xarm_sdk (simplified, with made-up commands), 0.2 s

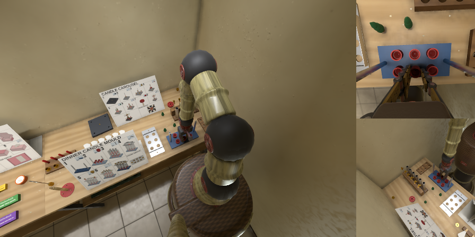R 389 -57 856, 0 0 -100, 0 -100 0, 30. Base. Camera 38 162 1853, 45 -21 -87, -43 -90 0
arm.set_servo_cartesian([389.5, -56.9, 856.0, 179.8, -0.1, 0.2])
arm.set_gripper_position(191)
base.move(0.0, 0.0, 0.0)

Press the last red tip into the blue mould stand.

arm.set_servo_cartesian([388.4, -56.2, 847.1, 179.8, -0.3, 0.2])
arm.set_gripper_position(100)
